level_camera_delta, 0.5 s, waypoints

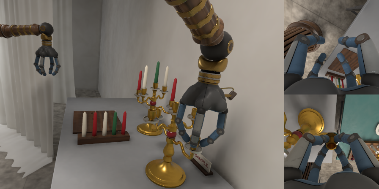R 194 244 491, -2 100 0, -39 0 -92, 27, tips 0 -23 179, 23 0 179, -1 23 179, -24 -1 180. L -629 209 1193, 0 100 0, -5 0 100, 59, tips 0 40 179, 39 0 179, 0 -39 179, -39 0 179. Camera 468, 3 24 97, 99 -11 0

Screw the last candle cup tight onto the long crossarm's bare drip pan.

R500500499501408499513t500492499i507500500m500506500r493500499 L500500500500500500499t500501500i500500500m500500500r500500500
